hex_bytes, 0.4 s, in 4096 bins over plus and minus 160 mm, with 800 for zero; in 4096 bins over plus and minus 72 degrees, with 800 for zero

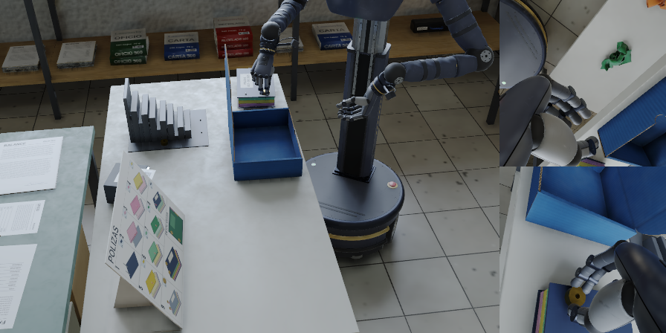R 44 1177 1957, 1 100 0, -34 0 -94, 18, tips 14 27 124, 24 60 126, 7 61 125, -10 42 56, -22 41 51. L 301 1130 1736, -97 21 9, -21 -98 2, 24, tips 15 -28 124, 21 -66 125, 4 -66 125, -12 -67 122, -28 -69 109. Base. Camera 2046, -1 62 78, 100 2 0

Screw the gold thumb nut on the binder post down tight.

7FF7FB800802802AA9F69800800800800800800800800800800800800800800800800800800800800800C00800800800800800800800800800800800800800800800800800800
